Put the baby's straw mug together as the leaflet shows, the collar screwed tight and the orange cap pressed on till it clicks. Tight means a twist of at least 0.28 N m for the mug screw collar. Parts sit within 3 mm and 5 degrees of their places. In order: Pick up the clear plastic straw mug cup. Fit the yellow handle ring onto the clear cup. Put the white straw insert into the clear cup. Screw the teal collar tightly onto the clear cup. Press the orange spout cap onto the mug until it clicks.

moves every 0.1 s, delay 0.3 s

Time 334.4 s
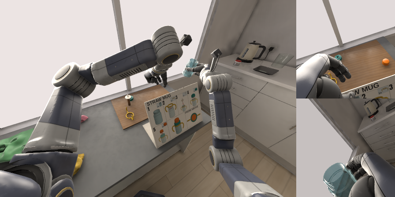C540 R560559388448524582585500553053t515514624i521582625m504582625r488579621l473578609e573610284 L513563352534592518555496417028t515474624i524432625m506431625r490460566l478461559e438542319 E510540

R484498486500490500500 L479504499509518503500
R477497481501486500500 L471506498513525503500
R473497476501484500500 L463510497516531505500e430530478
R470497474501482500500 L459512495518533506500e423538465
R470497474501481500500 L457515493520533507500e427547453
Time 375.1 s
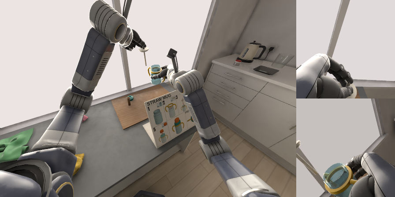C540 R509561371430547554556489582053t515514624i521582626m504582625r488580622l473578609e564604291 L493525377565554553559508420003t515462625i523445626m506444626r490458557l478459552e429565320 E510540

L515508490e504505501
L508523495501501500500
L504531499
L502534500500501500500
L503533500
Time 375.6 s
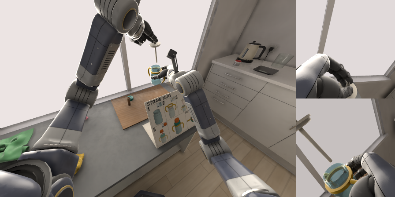C540 R509561371430547554556489582053t515514624i521582626m504582625r487580622l473578609e564604291 L504521369568554549552511415002t515462624i523445625m506444626r490457557l478459552e436557322 E510540

L502528500e494522497
L502523500e495517497
L501515499e496511497
L501507499
L500502498
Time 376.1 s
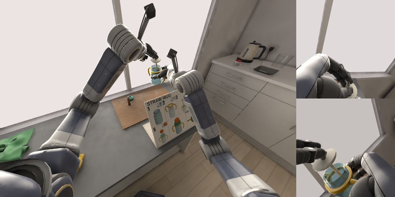C540 R509561371430547554556489582053t515514624i521582626m504582625r487580622l473578609e564604291 L506538370569554549551511415002t515462624i523445625m506444626r490457557l478459552e433571321 E510540

hold
hold
hold
L501500499498500502500
L501500499497500503500
Rr501497499 L502500500496500505500
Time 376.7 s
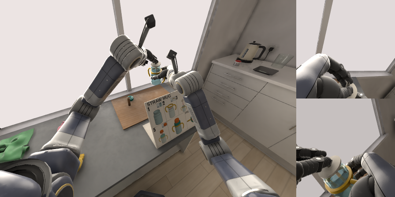C540 R509562371430547554556489582053t515514624i521582626m504582625r487580622l473578609e565605291 L506542370569554549551511415002t515462624i523445625m506444626r490457557l478459552e432575320 E510540

L502501500495500506500
L502504499496500504500
L501505499
L500505499
L500504499
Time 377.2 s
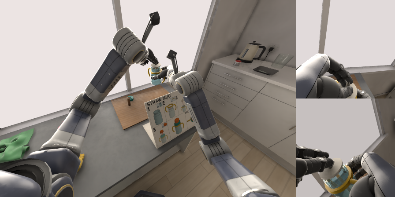C540 R509562371430547554556489582053t515514624i521582626m504582625r488580621l473578609e564605291 L506543370564562544551509414002t515462624i523445625m506444626r490457557l478459552e434571321 E510540

L500502499
hold
hold
hold
L500499500500500501500
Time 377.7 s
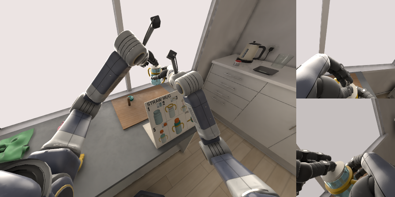C540 R509562371430547554556489582053t515514624i521582626m504582625r488580621l473578609e565605291 L506545370564563544551509414002t516462624i523445625m506444626r490457557l478459552e434573321 E510540

L500499500501500501500t498492498r500500499l500499499
L500500499503500501500
L500501497504499502500
L501501497505499503500
L501501497505500503500
L501501498504500502500
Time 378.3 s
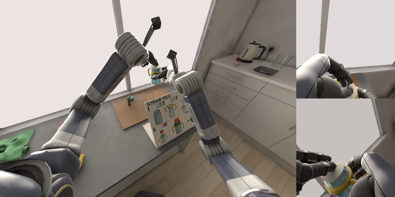C540 R509562371430547554556489582053t515514624i521582626m504582625r488579621l473578609e564605291 L506546370563563546551512415002t515462625i523445625m506444626r490457556l478458551e433573321 E510540

hold
hold
L500500498 B500500499
B501500491
B503500475
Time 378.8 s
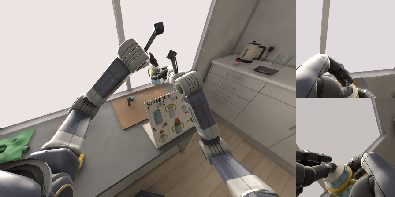C540 R509562371430547554556489582053t515514624i521582626m504582625r488579621l473578609e565605291 L506546370560562550551519416002t515462625i523445625m506444626r490457556l478458551e433574321 E510540

L502500499 B504500459
B506500446
B507499437
B507499434
B507499437
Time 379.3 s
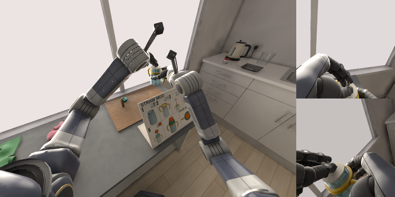C540 R509562371430547554556489582053t515514624i521582626m504582625r488579621l473578609e563605292 L506546370560562550551519416002t515461625i523445625m506444626r490457556l478458551e431574319 E510540

B506500444
B505500455
B503500471
B501499488
hold
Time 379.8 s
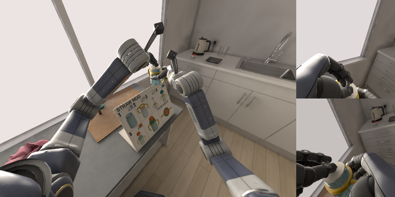C540 R509562371430546554556489582053t515514624i521582626m504582625r488580621l473578609e563605291 L506546370560562550551519416002t515461625i523445625m506444626r490457556l478458551e430574319 E510540

hold
hold
hold
hold
hold
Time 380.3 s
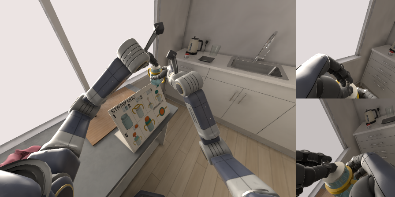C540 R509562371430547554556489582053t515514624i521582626m504582625r488580621l473578609e565605291 L506546370560562550551519416002t515461625i523445625m506444626r490457556l478458551e433574321 E510540

hold
R500499498 L500499498t498494498i500503499m500504498
L499499498t499498499i500501499m500501499
Lt500501500i500499500m500499500
Lt500502500i499498500m500498500
Lt500503500i500497500m500497500
L500498498t500504500i500496500m500496500
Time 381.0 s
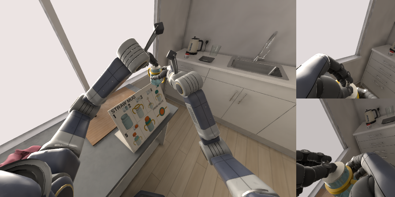C540 R509562371430546554556489582053t515514624i521582626m504582625r488580621l473578609e564605291 L506546370560562550551519416003t515462625i524444625m506444626r490457556l478458551e433574321 E510540

L498495496t500512500i500489500m500489500r500500503l500502503
L495492494t500510500i500491500m500491500r500501504l500501503
L488488492r500502507l501502506
L482487491499499501500t500501500i500499500m500499500r500501504l500501503
R500500498 L474493493496498502500t500508500i500492500m500492500r500499504l501502504
